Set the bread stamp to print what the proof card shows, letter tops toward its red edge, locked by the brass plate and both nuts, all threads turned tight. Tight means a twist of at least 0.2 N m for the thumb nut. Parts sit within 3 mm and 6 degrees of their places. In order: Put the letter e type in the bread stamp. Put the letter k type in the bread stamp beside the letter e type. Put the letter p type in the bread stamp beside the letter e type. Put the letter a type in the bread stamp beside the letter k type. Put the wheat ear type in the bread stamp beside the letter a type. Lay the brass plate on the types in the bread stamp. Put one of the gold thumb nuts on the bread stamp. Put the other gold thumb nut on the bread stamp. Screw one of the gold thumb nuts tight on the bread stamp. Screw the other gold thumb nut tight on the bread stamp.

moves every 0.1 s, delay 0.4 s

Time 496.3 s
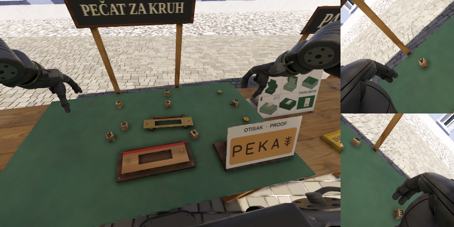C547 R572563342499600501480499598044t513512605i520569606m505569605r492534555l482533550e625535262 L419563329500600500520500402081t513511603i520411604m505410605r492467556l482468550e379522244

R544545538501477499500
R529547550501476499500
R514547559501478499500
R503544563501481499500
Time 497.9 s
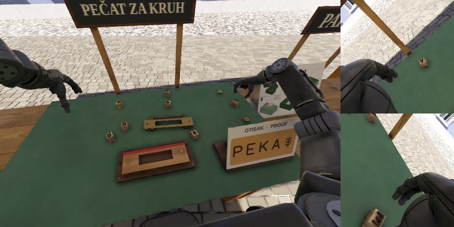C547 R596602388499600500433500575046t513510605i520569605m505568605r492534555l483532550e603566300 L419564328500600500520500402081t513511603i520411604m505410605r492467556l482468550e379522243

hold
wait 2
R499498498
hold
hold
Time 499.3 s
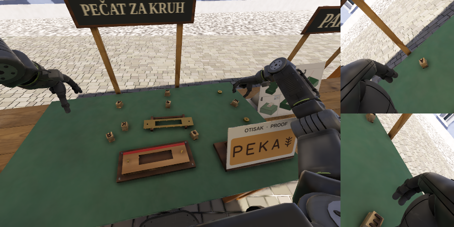C547 R595602389500600500434500575046t513510605i520569605m505568605r492534555l483532550e602567300 L419564328500600500520500402081t513511603i520411604m505410605r492467556l482468550e379522243

R500523498
R499517499m500501500
R499513498t500503500i500497500m500497500l501500500
R499509499t500505500i500495500m500495500
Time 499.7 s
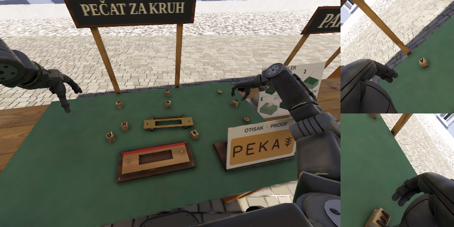C547 R595608388500600500434500575040t513513605i520566605m505566605r492534555l482532550e603569299 L419564328500600500520500402081t513511603i520411604m505410605r492467556l482468550e379522243

Ri500495500m500495500
Rt500505500i500495500m500495500
R499503500500501500500t500504500i500495500m500495500
Rt500504500i500495500m500495500
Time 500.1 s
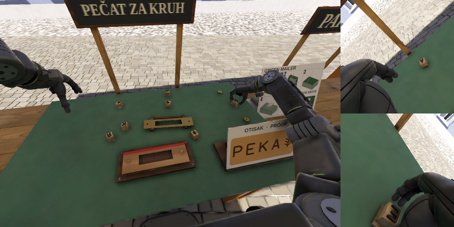C547 R595615388500600500434500575040t513513605i520565605m505565605r492534555l482532550e602572300 L419564328500600500520500402081t513511603i520411604m505410605r492467556l482468550e379522244

R499503499499500500500t500504500i500495500m500495500
R500503499499499500500t500501500i500499500m500499500
Rt500508498i500497499m500497498l500500499
Rt501516496i499494498m500494497r500500498l500500498
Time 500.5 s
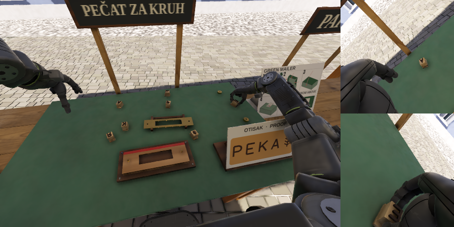C547 R595616389500600501434499575028t513519605i520559605m505559605r492534555l482533550e601572300 L419564329500600500520500402081t513511603i520411604m505410605r492467556l482468550e379522244

Rt502520494i499491497m500491496
Rt502518495r500500497l501500498
Rt502518495i499490498m499491497l501500498
R498499500r500500498
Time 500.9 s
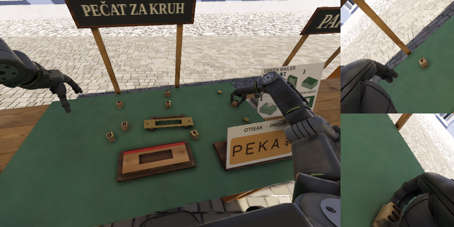C547 R596616389500600501434499575025t513519605i520557606m505557606r492534555l482533550e601572301 L419564329500600500520500402081t513511603i520411604m505410605r492467556l482468550e379522245

R498494500r500500498l500500498
R498487499
R498479498m500491497r500500498l500500498
R496472492500499500500
R491467483i499491497r500500498l500501498
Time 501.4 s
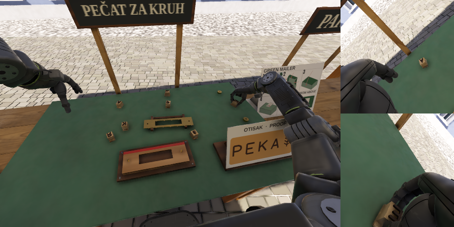C547 R595616389500600500434500575023t513521604i520556606m505556605r492534552l483533547e601572301 L419564329500600500520500402081t513511603i520411604m505410605r492467556l482468550e379522245

R484467473500498500500
R476470464500497500500e528489470
R471477457500496500500r500501499l500501499
R467483452500495501500
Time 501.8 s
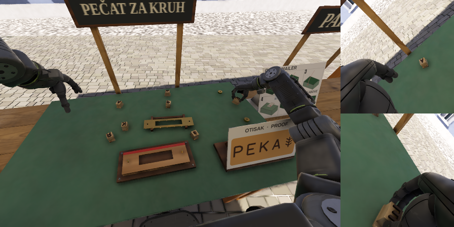C547 R594609387500600500433500574023t513521605i520556606m505556605r492533550l482533545e603571298 L419564328500600500520499402081t513511603i520411604m505410605r492467556l482468550e379522243

R468487452499496501500
R471490457499497501500
R477491465499498501500r499501499l500501500
R483493475499498501500
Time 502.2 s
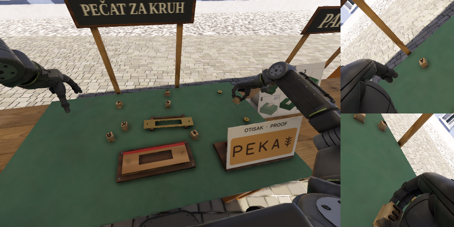C547 R587600376501600501431500573023t513521605i520556605m505556605r492534548l482534543e612567289 L419564328500600500520500402081t513511603i520411604m505410605r492467556l482468550e379522243

R489494484
R494496491 L500500499
hold
hold
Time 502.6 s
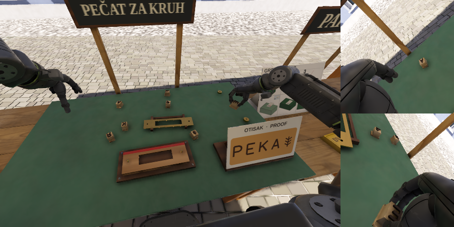C547 R578596363501600501429500570023t513521605i520556605m505556605r492535547l482535543e620562279 L419564329500600500520500402081t513511603i520411604m505410605r492467556l482468550e379522244

R500500499
hold
hold
hold
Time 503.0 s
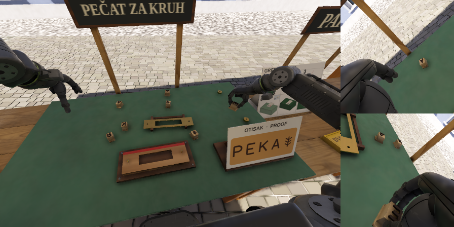C547 R576595360500600500428500570023t513521605i520556605m505556605r491535547l482535543e621560276 L419564329500600500520500402081t513511603i520411604m505410605r492467556l482468550e379522244

R500497499 L500498499
R500492499e500493501 L500492499e501492501
R500483499e500485501 L500484499e501484501
R500474499e499478501 L499474499e501477501
R499468498e499475502 L499469498e501473501
R499469498e499474501 L499469498e500473501
R499471499e499473501 L500470498e500472501
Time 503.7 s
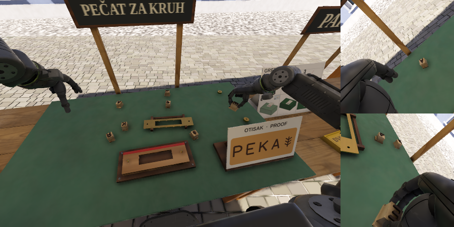C547 R576595360500600500428500570023t513521605i520556605m505556605r491535547l482535543e621560277 L420563329500600500520500402081t513511603i520411604m505410605r492467556l482468550e379522244

R500472499e499473501 L500472499e500471501
R500470499e499472501 L500471499e501470501
R500470499e500472501 L500471499e501471501
R500472499e500474501 L500472499e501473501
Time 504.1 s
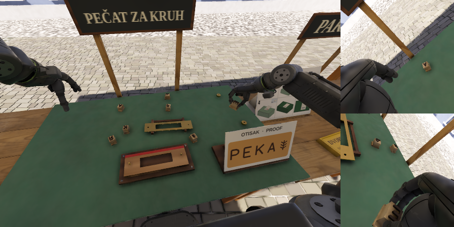C547 R576593360500600500428500570023t513521605i520556605m505556605r491535547l482535543e621560277 L419562328500600500520500402081t513511603i520411604m505410605r492467556l482468550e379522243

R500476499e499476501 L499475499e500475501
R500481499e500477500 L499481499e499477501
hold
L500496498
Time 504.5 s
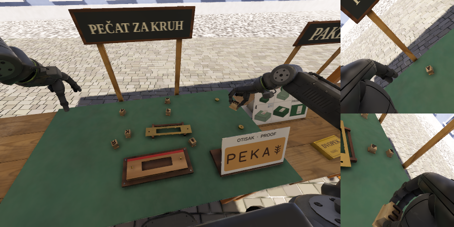C547 R576594360500600500428500570023t513521605i520556605m505556605r491535547l482535543e621560277 L420562328500600500520500402081t513511603i520411604m505410605r492467556l482468550e379522243

hold
hold
hold
R492501494 L502506500t500497501i500506501m500503500
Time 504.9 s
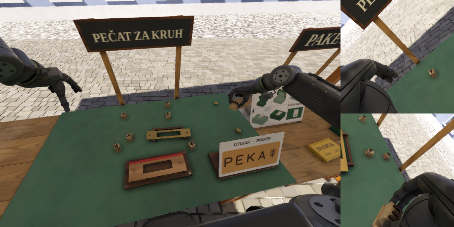C547 R576595360500600500428500570023t513521605i520556605m505556605r491535547l482535543e621560277 L419563329500600500520500402081t513511603i520411604m505410605r492467556l482468550e379522244

R484504488500501500500 L505514502t500491501i500512501m500509500
R472509481500503500500 L509526505t500489501i500514501m500512500
R463512474500505500500 L513536508t500489500i500512500m500512500
R451516467500508500500 L518548511t500489500i500509500m500512500e507506526
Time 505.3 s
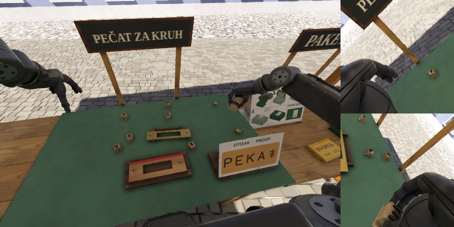C547 R576595360500600500428500570023t513521605i520556605m505556605r491535547l482535543e621560277 L420564328500600500520500402081t513511603i520411604m505411605r492467556l482468550e379522243

R442519461500510500500 L522558513501501500500t500494500i500504500m500505500e510508533
R435520457500513501500 L524565515t500493500i500503500m500505500e513512539
R432519455500515501500 L526569516501502500500m500501500r500499499e516518543
R431518454500517501500 L526571516t500486499i500507499m500506499r500500498l500499498e518525545
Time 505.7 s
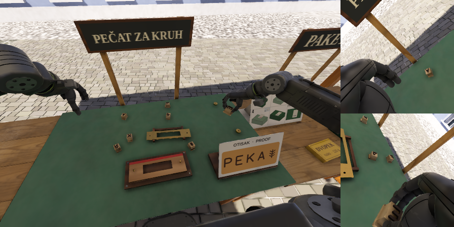C547 R567599354501600500431501572023t513521605i520556605m505556605r491535547l482535543e622559275 L423572331500600499520499402061t513498604i520427606m505423605r492467556l482468550e380523247

R432517456500517501500 L526569516t500498500i500501500m500501500r500500499l500499500e520528544
R441513462500515501500 L522557513501501500500t500489499i500505500m500507499r500500499l500500499e519525537
R451510469500513501500e469533532 L517544509t500505500i500497500m500500501r500500501l500500501
R459508473500511501500e472502538 L513534507
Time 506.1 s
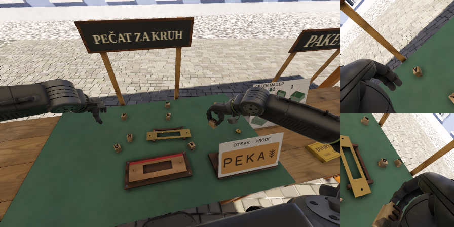C547 R546606340501600500442501582023t513521605i520556605m505556605r491535547l482535543e621562276 L431594336500600500519500402048t513491604i520431605m505429605r492466556l482467550e384527259

R461508474500510501500e472469549 L511529505
R461510474500509501500e464444559 L510526505
R462512474500509500500t501519494i499490497m500492497r500501500e449427565 L509523505
R463514473499509499500e431423564 L508521505
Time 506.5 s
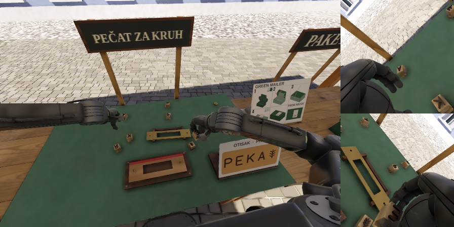C547 R527610327500600499457500590023t513521605i520556605m505556605r491535547l482535543e611577285 L438613341499600500518500402039t513485604i520434605m505433605r492466555l482467550e390535271

R460517472499509499500e406422557 L507518504
R456521469499510499500e381431545 L506516503
R457524470500509499500e381448530 L504512501
R462523473500507499500e394470513
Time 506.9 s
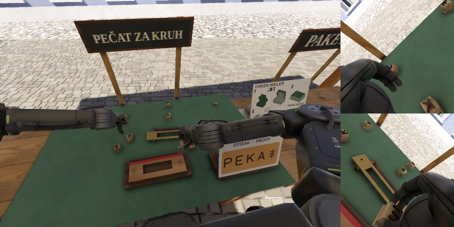C547 R513614319498600500467499594023t513521604i520556605m505556605r491536547l482535543e600564303 L441621343499600500518500402045t513489604i520431605m505432606r492467556l482467550e393540277

R470520478500504499500e422488503
R478515483e445496498 L502499499
R487510489500501500500e468501498
hold
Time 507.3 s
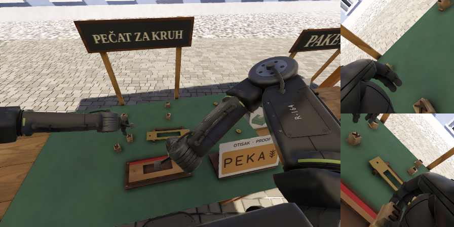C547 R500621309499600500477500597023t512521604i520556605m505556605r491536547l482535543e566541320 L443627344500600500518500402045t513490604i520431605m505432606r492467556l482467550e396544280

hold
hold
hold
hold
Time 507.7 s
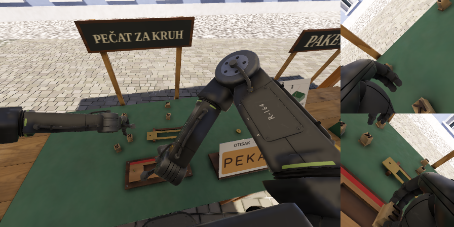C547 R492627304500600500480500598023t512521604i520556605m505556605r491536547l482535543e544538320 L443627344500600500518500402045t513490604i520431605m505432606r492467556l482467550e397544280

hold
R502500499t503519494i498490497
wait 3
R500504501503501499500e484496496 L501508498500501500500t500498500i500502500m500502499
R499508502506502499500e471492494 L502517498t500496500m500503499e501519500
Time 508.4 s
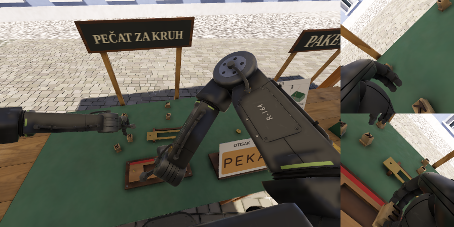C547 R492627304500600500480500598023t513521604i520556605m505556605r491536547l482535543e542538320 L443627344500600500518500402045t513490604i520431605m505432606r492467556l482467550e397544280

R499513501508502500500e458491490 L502527498t500490500i500504500m500505499r500499498l501500499e498529502
R500514499509501501500e454491487 L501531498t500498500i500501500m500501500r500499500l501500500
R501513498508500501500e459495487 L500529498t500502500m500499500
R502511498e468498488 L501525498r500500501
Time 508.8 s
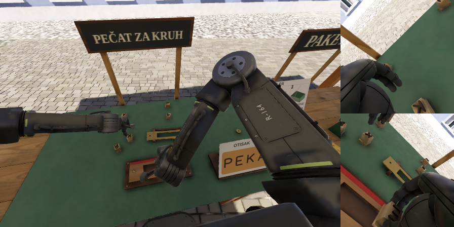C547 R492628304500600501480499598023t513521604i520556605m505556605r491536547l482535543e542538320 L443628344500600500517500402044t513489604i520432605m505433605r492467556l482467550e396544280

R502508498503500500500e481501493 L501517499
R502507498e490503497 L502513499t500498500i500503500m500503500
R501504498498501500500e500503500 L501507500t500495500i500505500m500504500
R501503498496500499500e509503504 L501505499m500504500
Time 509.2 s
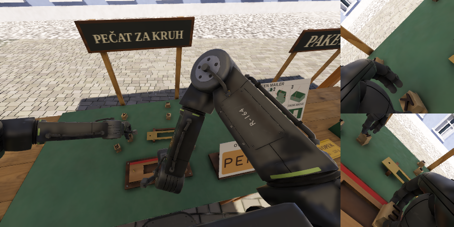C547 R492632305499599511481489598023t513521604i520556605m505556605r491536547l482535543e528535316 L444638344500600500517500401039t513486604i520434605m505435605r492466555l483467550e397553281

R501503500492500499500e521503508 Lt500496500i500504500m500504500
R500504501491500498500e528508511 L501500499500501500500t500496500i500504500m500504500
R500504502492500499500t501518495m500492498e527510510 Li500504500m500504500
R501504502495500499500t501514496i499492498m500494498e521510508 L501499499500500500500t500496500i500504500m500504500
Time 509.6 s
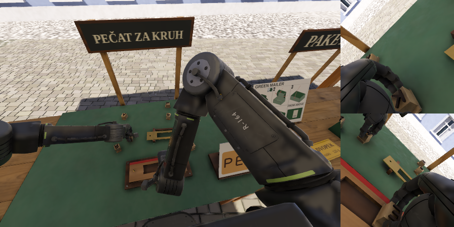C547 R492635304500599511482489598023t513521604i520556605m505556605r491536547l482535543e523536315 L444643344500600500517500401035t513485604i520437605m505437605r492466556l483467550e398557282

R501503501498501500500t500505499i500497499m500498499e512507505 L501499499t500496500i500504500m500504500
Rt500499500i500501500m500500499 L501499499500500500500t500501500i500499500m500502500
Rt500499500m500501500 Lt500494498i500502499m500502499r500500499
R501500499500499500500t500499500i500502500m500502500 L501499499500500500500t501487497i499505499m500505498r500500497l500500498
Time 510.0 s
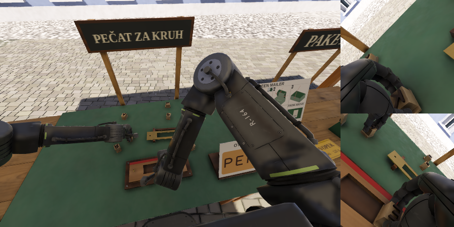C547 R492636305502600502481498598023t513521604i520556605m506556605r491536547l482535543e530538317 L444643344500600500516500401027t513481604i520442605m505441605r492466556l483467550e398557281

Rt500498500i500503500m500503500 Lt502481495i499508498m500507497
Rt500495500i500506500m500506500r500499501l500499501 Li499508498l500500498
Rt500494500i500507500m500507500r500499504l500500502 Li499510497m499509497r500500498l500500498
Rr500499503l500499503 Lt501484495r500500498
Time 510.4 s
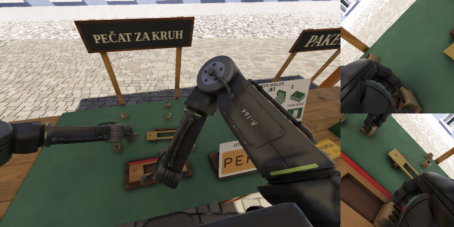C547 R492637305502600501482499598027t513519604i520558605m506558605r491536547l482535543e532540319 L444643344500600500516500401025t513480604i520442605m505443605r492466555l483467550e398557282

Rt500498500r500499505l501498503 Li499509498r500500498l500500498
Rr500499504l501498504 Lt501483495r500500498l500500498
R501496499r500499504
R501491499r500500502l500500503 Lr500500498l500499498
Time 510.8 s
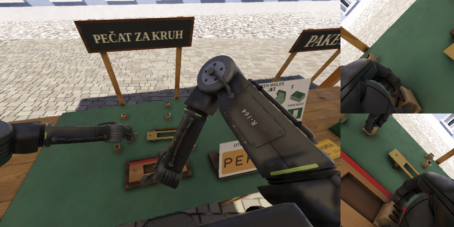C547 R492637305502600501481499598038t513514604i520564605m506564605r491535549l481535544e533540319 L444643344500600500517500401023t513479604i520443605m505443605r492466552l482467547e398557282

R501484500r500500502
R501477502500501500500
R501474510500502500500t500497500i500503500m500503500 Lr499499498l500499499
R502474523500504500500e520472498
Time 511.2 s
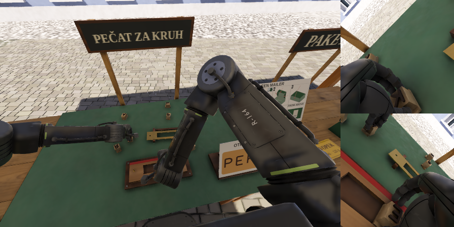C547 R492636305502600501481499598040t513513604i520566605m506566605r492534554l482533549e533540319 L444643344500600500517500401023t513479604i520443605m505443605r492466550l482467545e398557282

R503478538500506501500e530481500
R504484550500508501500e536491502
R505490560500510501500
R506495569500511501500 Lr500499499l500500499
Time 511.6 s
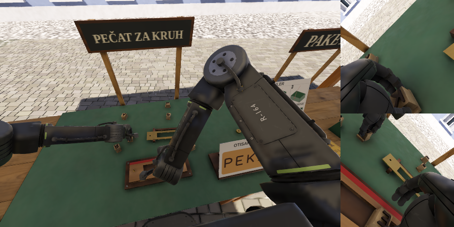C547 R492629307502600501482499598043t513512604i520567605m506567605r492534556l482533550e535534318 L444643344500600500517500401023t513479604i520443605m505443605r492466548l482465544e398557282

R506499575500511501500e526512504
R506502578500511500500e525525506 L500499499
R506505579501511500500e519533507
R507507580501511501500e513538506
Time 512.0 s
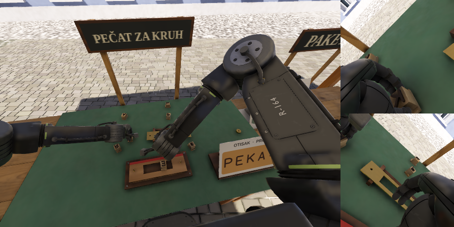C547 R493624324501600500492500600046t513510604i520568605m506569605r492534556l482533550e546530319 L444643344500600500517500401023t513479604i520443605m505443605r491465547l482465543e398557282

R507507578501510501500e502536505 L500496499
R507507573501509501500e492531504 L500491499
R505505564501507501500 L503484496
R504504553502506501500 L507479492
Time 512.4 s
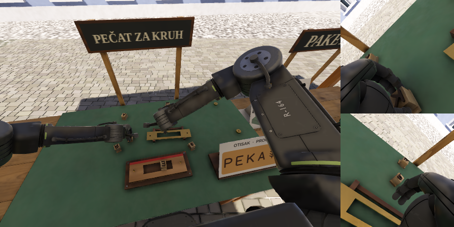C547 R494625349501600499504501600046t513510604i520569605m506569605r492534556l482533550e554536320 L444643344500600500517500401023t513479604i520443605m505443605r491464547l481465542e398557281

R503502542502504500500 L515478484500499500500
R502501530502503500500 L524479476
R502500520 L534482466
R501500509 L541483459e510496509
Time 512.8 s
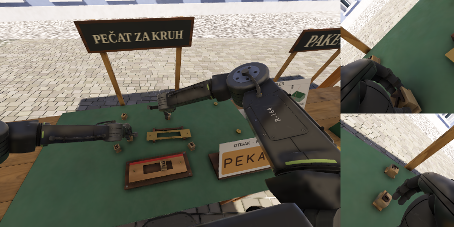C547 R496627373501600499515501599046t513510604i520569605m506569605r492534556l482533550e553546321 L444640343500600500517500401023t513479604i520443605m505443605r491464546l481465542e397556281

L548482453e517497514
L553481448500499500500e526493521
Re498502501 L556482446e540483529
L555485446e553474533
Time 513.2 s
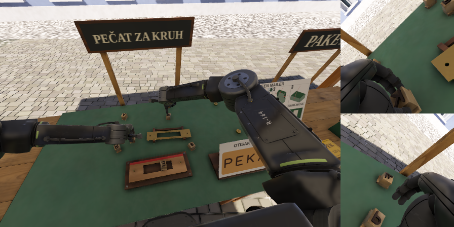C547 R497628384501600500518500598046t513510604i520569605m506569605r492534556l482533550e549550322 L452634336500600500518500402023t513479604i520443605m505443605r491464546l481465542e397553281

L550490450t500483495m500508497r500499500e561470532
L542496457e562471527
L533501466e557476520
L524504475e548485513
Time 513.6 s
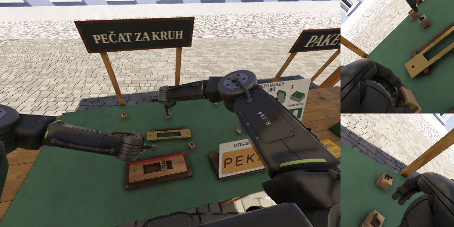C547 R497628385500600500518500598046t513510604i520569605m506569605r492534556l482533550e549551322 L469627319500600501518501402023t513479604i520443605m505443605r491464546l481465542e404551287

L515505483e533492507
Le517495503
hold
L500500498
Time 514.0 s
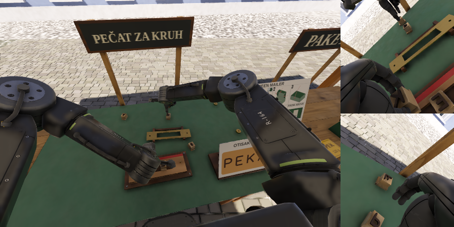C547 R496628385500600500518500598046t513510604i520569605m506569605r492534556l482533550e548551322 L483626306500600501518501402023t512479604i520443605m505443605r491464547l481465542e423542296

hold
hold
R500507499t500503500i500499500m499499500 L500505498503498500500e513497502
R499516500t500509500i500496500m499496500r500500499l500500499 L499511498506497500500e525493504
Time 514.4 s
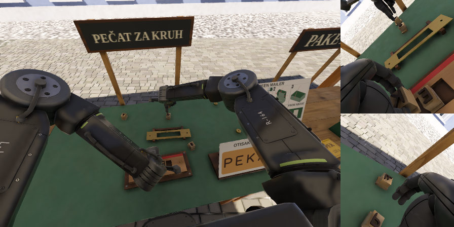C547 R496628385500600500518500598046t513510604i520569605m506569605r492534556l482533550e549550322 L486627303500600500519500402023t512479604i520443605m505443605r491464547l481465542e432539298

R499525500t500503500i500499500m500499500r500500499l501500500e493525499 L499516498508497500500e539493504
R500529500t500508499i500496500m500496499l500500499e495531498 L499516498509499501500e543494503
R500528499t500497500i500499500m501500500r500500501l500500501e497532497 L501514498507500501500e540497501
R500524499i500499500 L502510498506500501500t502483495e532498500
R500518498i500501500m500501501 L503508498e521501500
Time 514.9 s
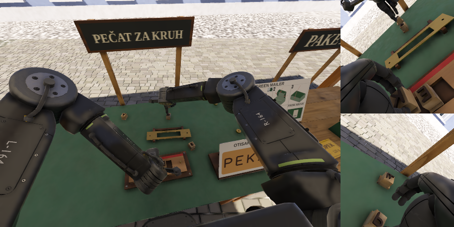C547 R496631385500600500518500598040t513515604i520567605m505567605r492534555l482533550e548552322 L485629303500600504521504402023t512479604i520443605m505443605r491464547l481465542e436539299

R499513498t500503500i500497500m500497500 L502506497
R500507498500501500500t500505500i500495500m499495500 L501505497498500500500
R500504499m500495500 L500503498495500500500e489503501
R500501499t500504500i500495500m500495500 L499503500492500499500e479502501
